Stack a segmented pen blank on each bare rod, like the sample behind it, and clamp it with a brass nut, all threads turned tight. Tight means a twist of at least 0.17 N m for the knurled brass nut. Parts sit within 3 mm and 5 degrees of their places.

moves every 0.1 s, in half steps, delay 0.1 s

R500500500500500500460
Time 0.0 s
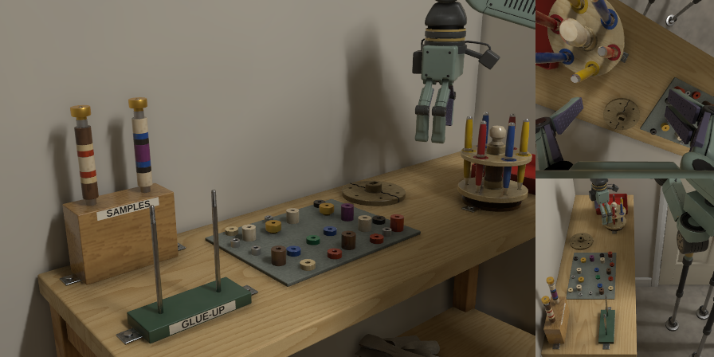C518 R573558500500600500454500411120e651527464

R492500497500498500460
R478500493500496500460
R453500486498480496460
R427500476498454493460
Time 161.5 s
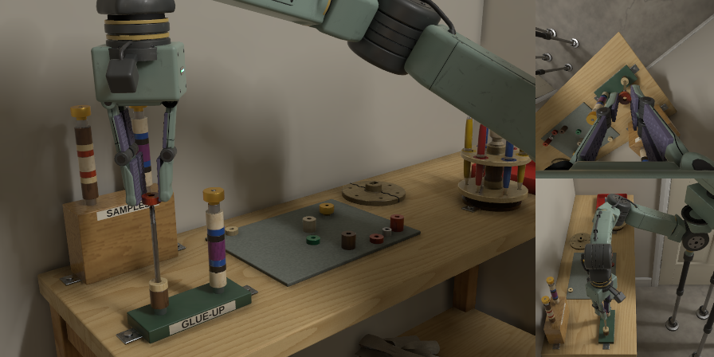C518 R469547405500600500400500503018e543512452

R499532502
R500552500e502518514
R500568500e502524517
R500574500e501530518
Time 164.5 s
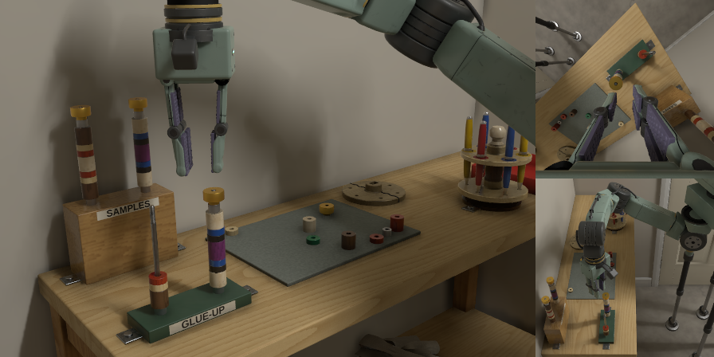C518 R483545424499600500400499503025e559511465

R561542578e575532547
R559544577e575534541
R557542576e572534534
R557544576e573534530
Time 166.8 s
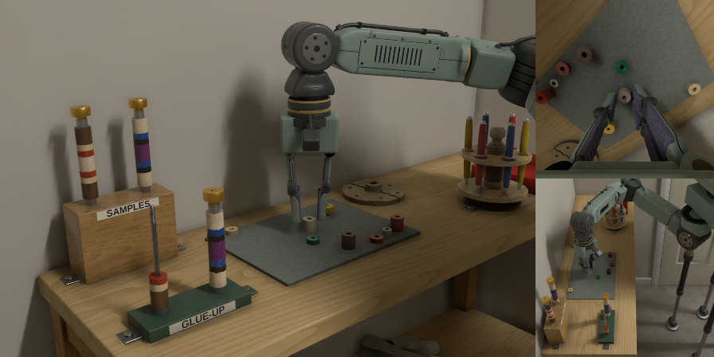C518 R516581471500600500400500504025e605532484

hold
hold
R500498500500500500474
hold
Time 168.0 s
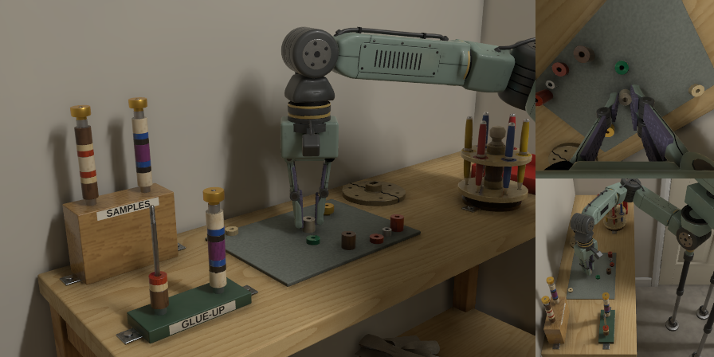C518 R517580471500600500400500504018e605532484

R498440496e493466492
R491418488e486452489
R473416466
R456432443
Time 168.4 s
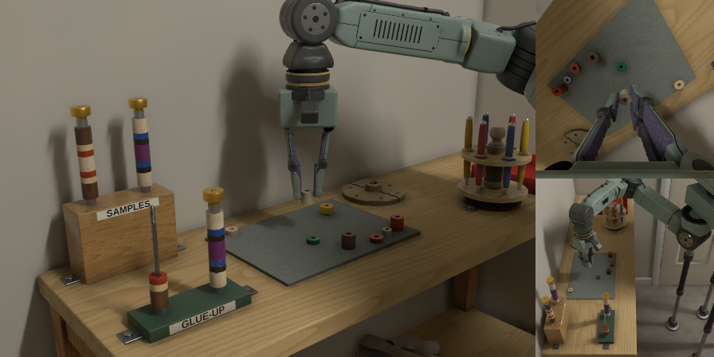C518 R514565467500600500400500504018e601524482

R444448425
R439458419e425460479
R438462418
R438462418
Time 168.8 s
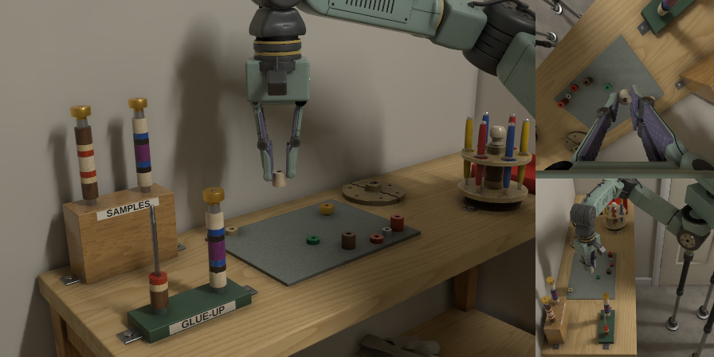C518 R502555450500600500400500503018e585516478

R438462418
R439464419e424468461
R439464419e425468456
R436464416e422474451
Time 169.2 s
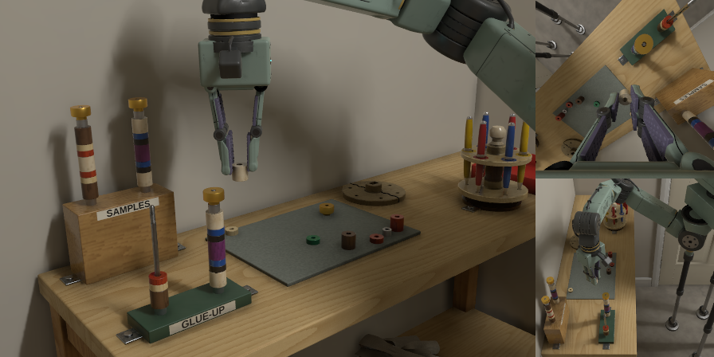C518 R491548434501600500400501504018e572511471

R436472416e422480446
R436478414e422484441
R438488418e422504446
R443496424e423520452
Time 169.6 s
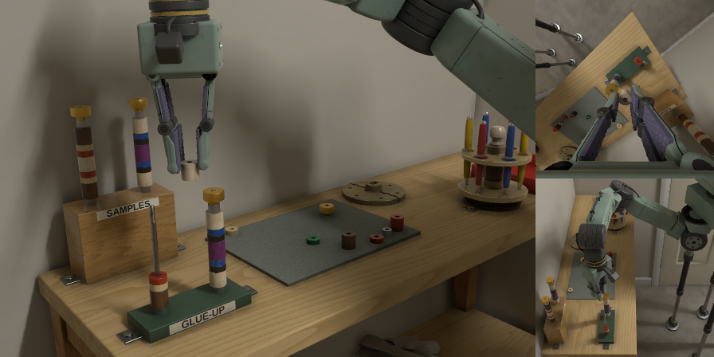C518 R477542416501600500400501504018e555506459

R458508447
R476514469
R491514488
R497512498
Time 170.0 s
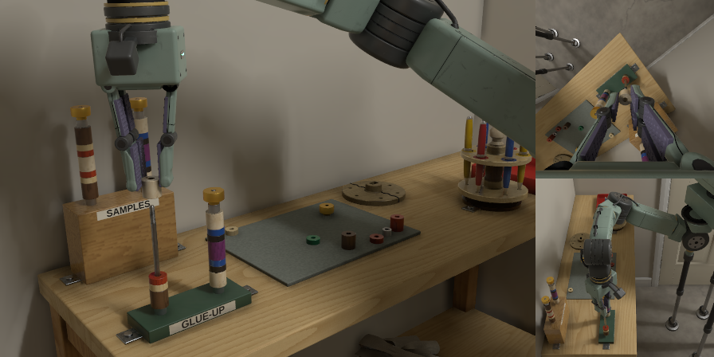C518 R470544405500600500400500503018e543509451

hold
hold
R502500501
hold
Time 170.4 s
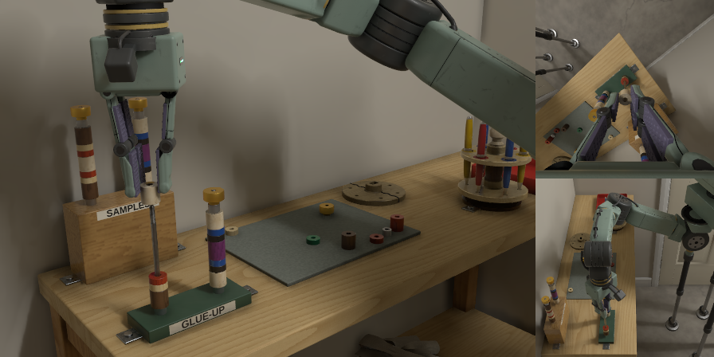C518 R469545405500600500400500504018e543510451

R500502500
R500506500
R500512500
R500520500
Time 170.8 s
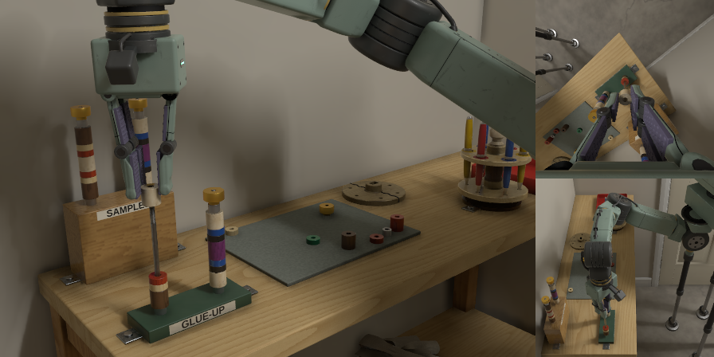C518 R470546405500600500400500503018e543510451

R500528500
R499546502
R500560500
R500568500e502526517
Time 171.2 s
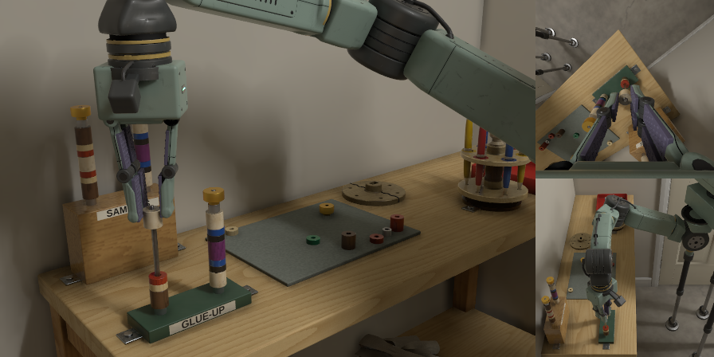C518 R469554405500600500400500503018e543513453

R500566500
R500550500
R500532500
R500514500
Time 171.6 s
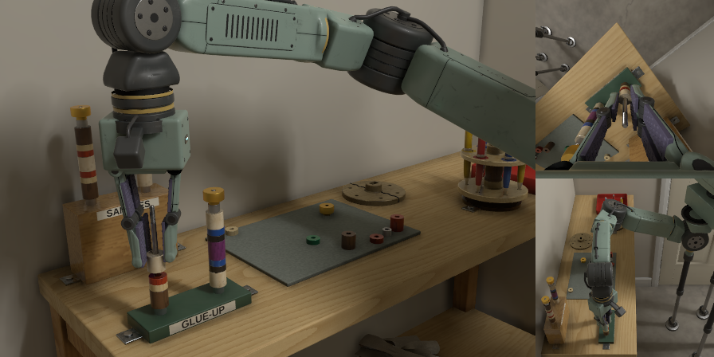C518 R469566405500600500400500503018e542520457

hold
hold
R500500500500500500510
R500500500500500500507
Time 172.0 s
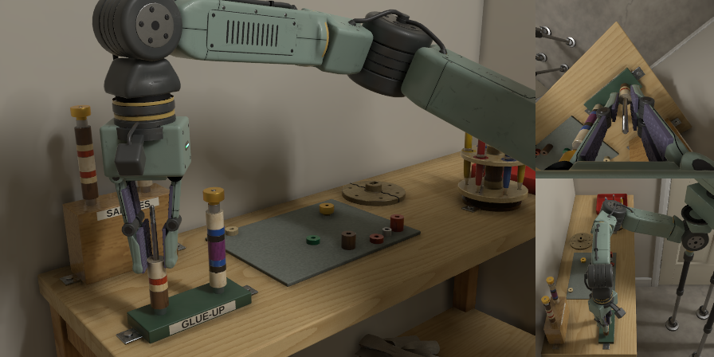C518 R469567405500600500400500503018e542520457

hold
hold
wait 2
R500486500
R500468500
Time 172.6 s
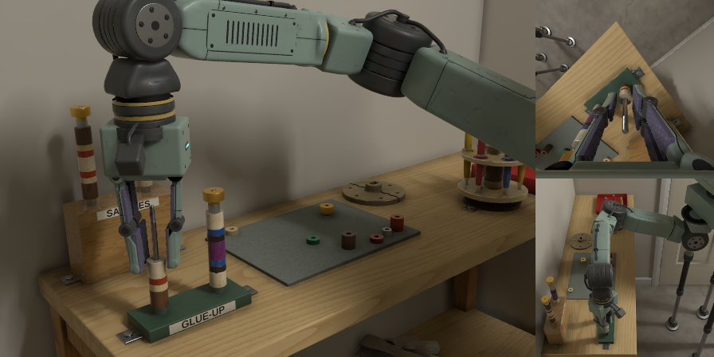C518 R469567405500600500400500503025e542520457

R500438500
R503418502e504462482
R509410507e512454484
R523420516e522460495
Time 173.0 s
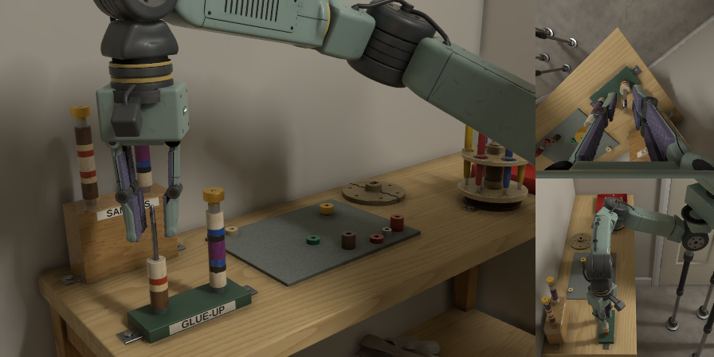C518 R470555405500600500400500504025e543515455

R550448534e545476523
R575478554e567492550
R587500564e583502563
R586510563e585510560
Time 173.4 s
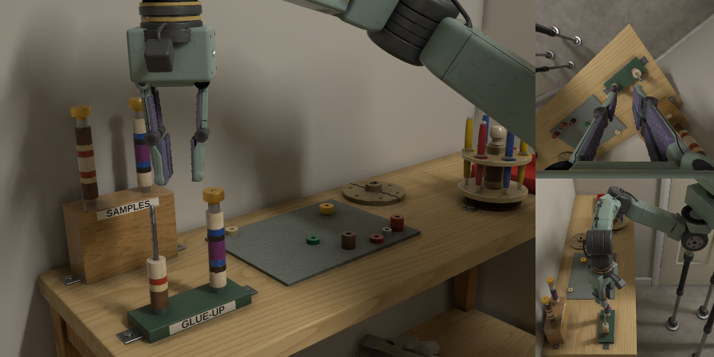C518 R482543414499600500400499504025e557509463

R585520560e586518555
R585528560e589524552
R583536560e590530548
R583542560e592536542
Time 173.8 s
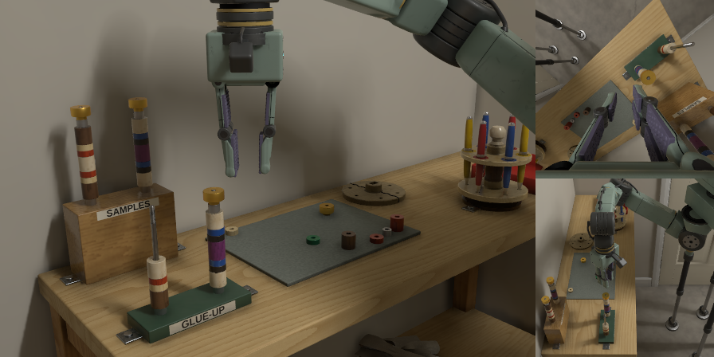C518 R500547428499600500400499503025e576514475

R583546560
R584546558e597538528
R582546557e608514514
R582546557e612514507
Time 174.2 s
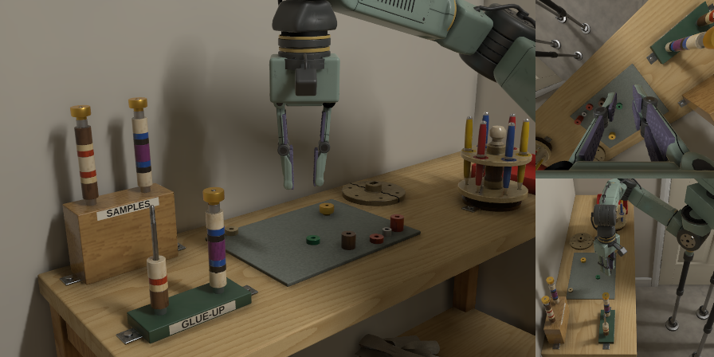C518 R517557441499600500400499503025e598521481

R579546558e606524502
R578548556e607514490
R573552553e598514486
R561552543e577528489
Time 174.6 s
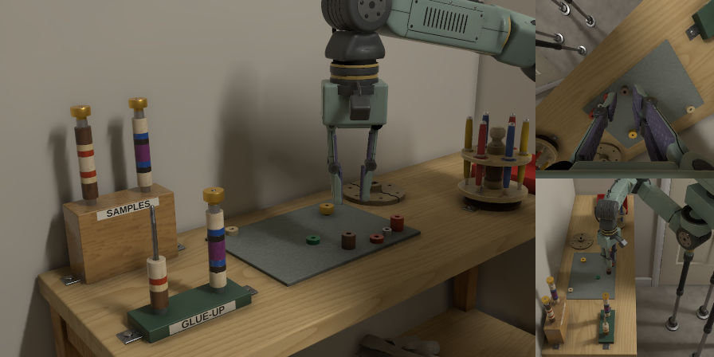C518 R534567453500600500400500504025e621525480

R539548528
R516534512
R503518502
hold
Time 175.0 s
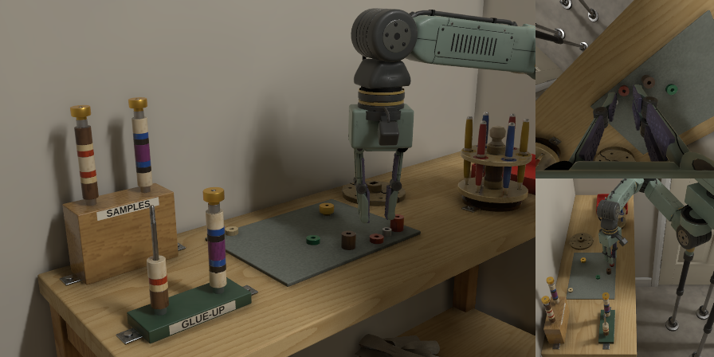C518 R541576459500600500400500503025e628530480

hold
hold
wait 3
R502506501
R502516501
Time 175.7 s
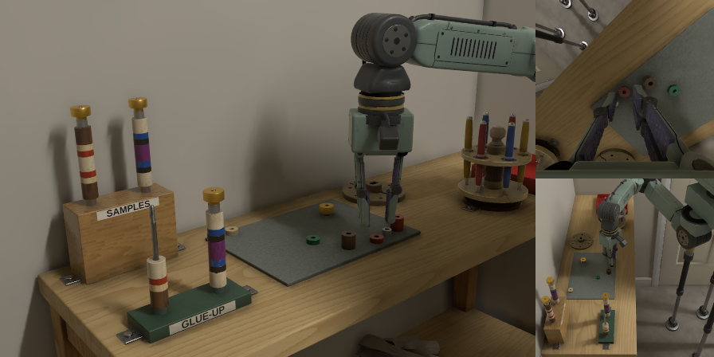C518 R541577459500600500400500503025e628530480

R500526500
R500530500
R500526500
R500518500
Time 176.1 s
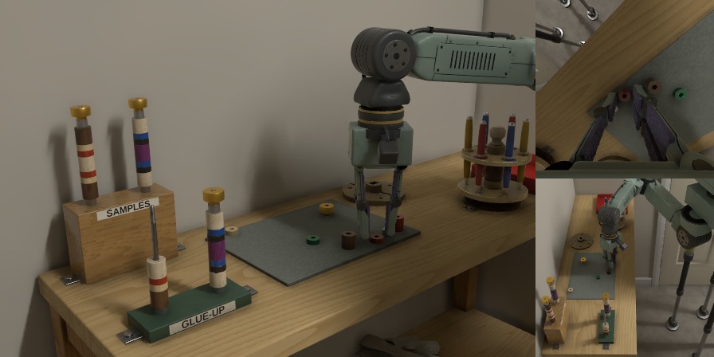C518 R541582459500600500400500504025e628533480

R501510498
hold
R500500500
R499498502500500500475
hold
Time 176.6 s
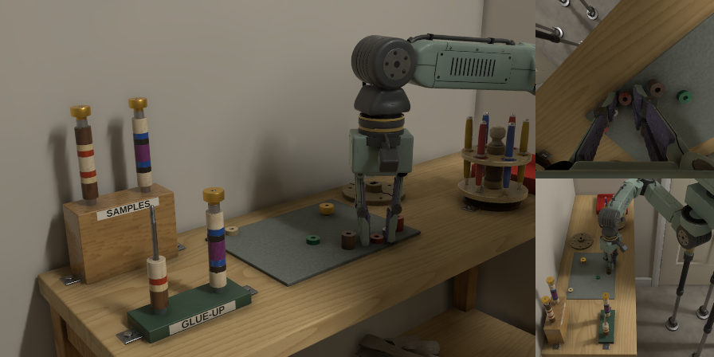C518 R541584459500600500400500504025e628534481

R500500500
hold
hold
hold
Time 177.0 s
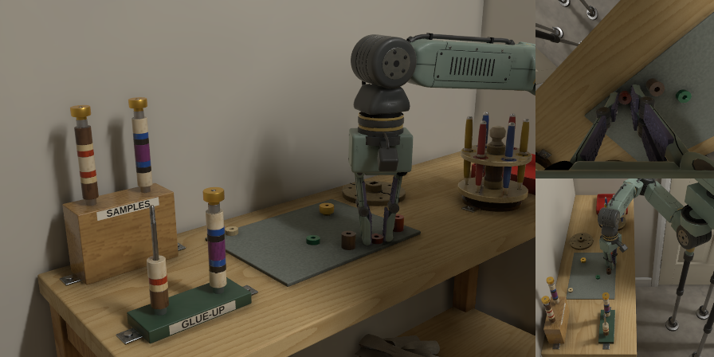C518 R541584459500600500400500503019e628534481

hold
hold
hold
hold
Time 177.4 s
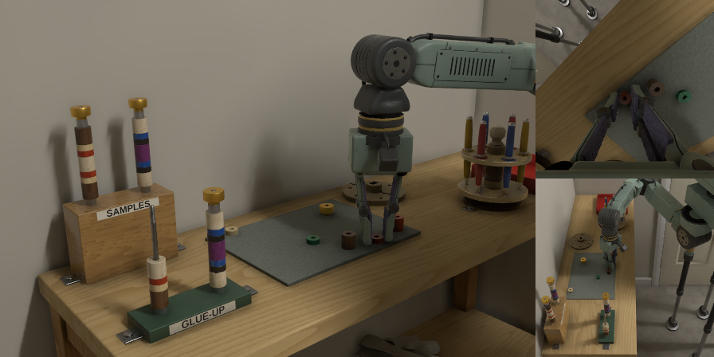C518 R541584459500600500400500503018e628534481

R500486500
R500470500
R498442499e495466493
R492422494
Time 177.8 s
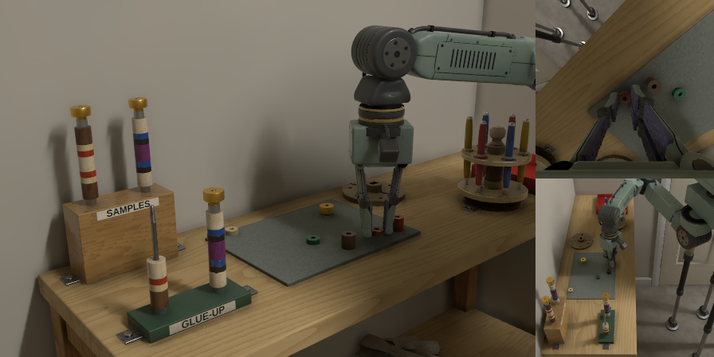C518 R541579459500600500400500503018e628533480

R467420477500502500500
R443430460
R426446449500502500500
R419458444500504500500e406448497
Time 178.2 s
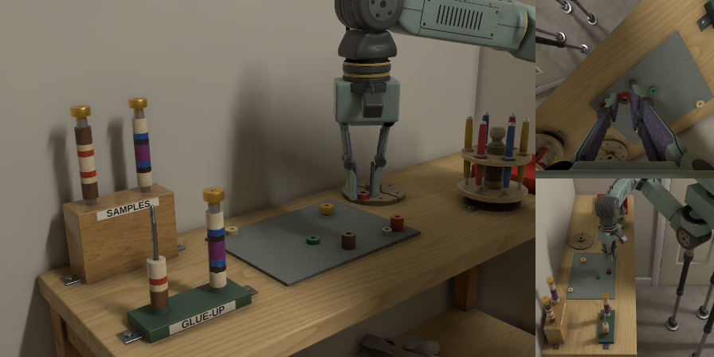C518 R533563452500600500400500504018e619522480

R419462441e406450490
R417464440499502502500e406456484
R416464442499502502500e397480488
R418462443500504503500e390496487
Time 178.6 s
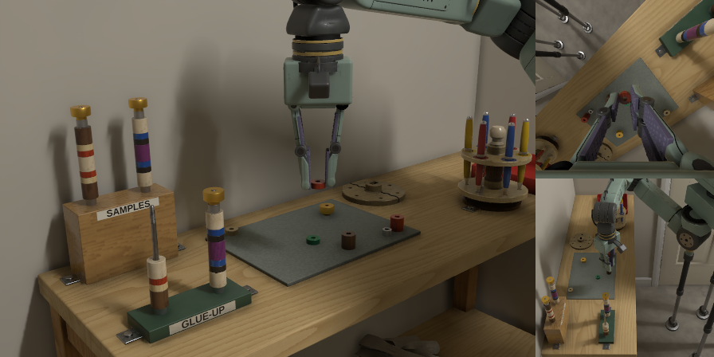C518 R515555440501600500400501507018e598512477

R417464440e396490477
R417466440500502500500e404476463
R416470439500504500500e407478457
R413476439e397504459
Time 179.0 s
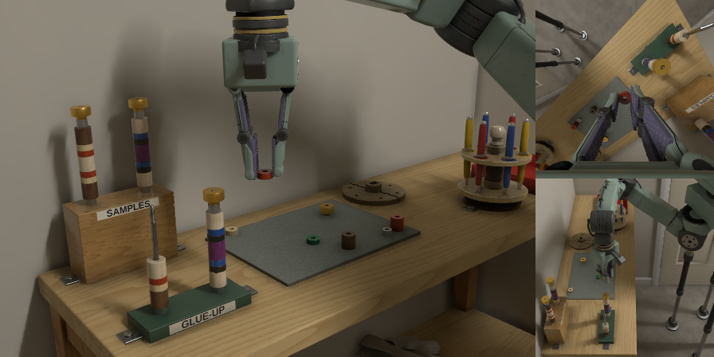C518 R496546425501600500400501510018e571507469

R415486440500502503500e401512458
R413492439500502503500e408504448
R416496442500504503500e421496442
R424502448e431498446
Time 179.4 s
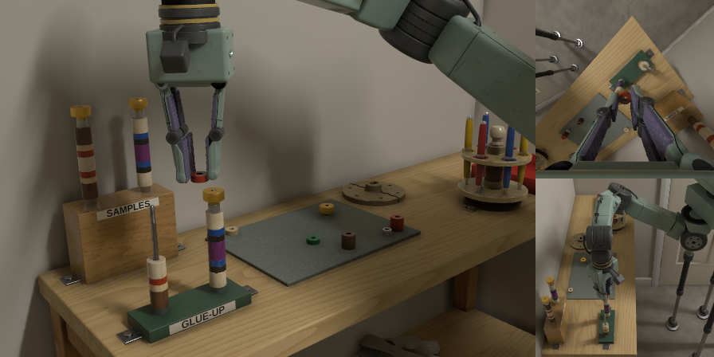C518 R480544413501600500401501511018e555509461

R444510461
R469516478
R487516494
R496512499500500500500
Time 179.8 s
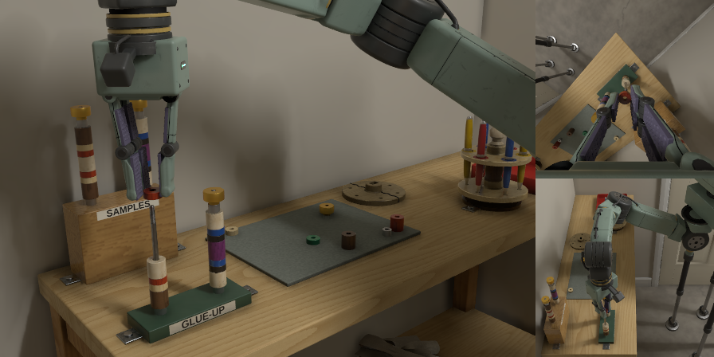C518 R470546405500600500401500512018e544509452

hold
hold
hold
R500500503
R500502503
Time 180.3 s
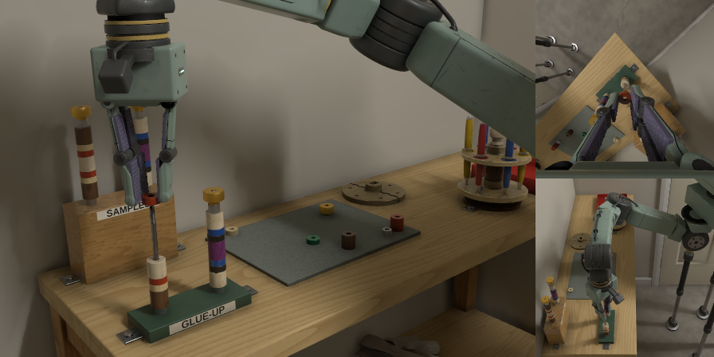C518 R469547405500600500401500512018e543510452

R502508501
R500514500
R500524500
R500540500
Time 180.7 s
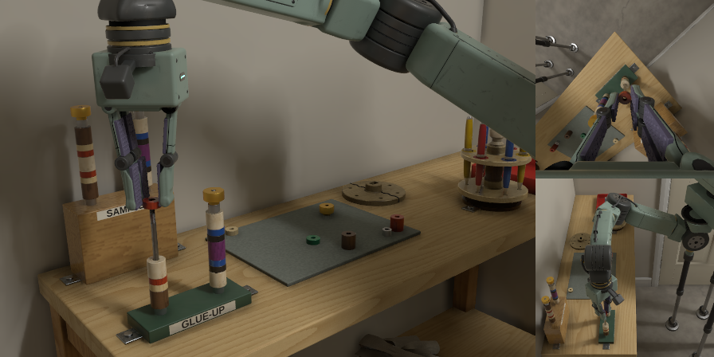C518 R470549405500600500401500512018e543511452

R500556500
R500564500e502522514
R500554503
R502534501
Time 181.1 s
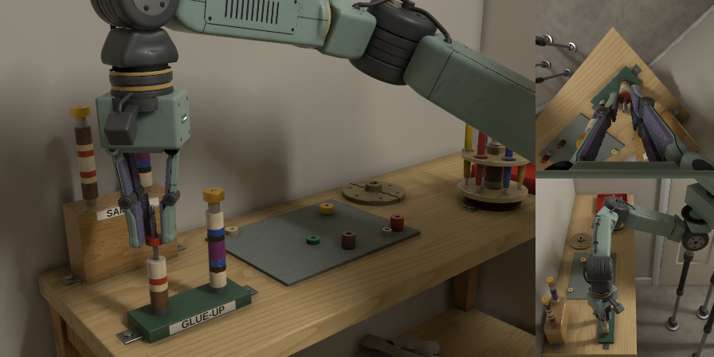C518 R470561405500600500401500512018e543515455

R502516501
hold
hold
hold
R500500500500500500510
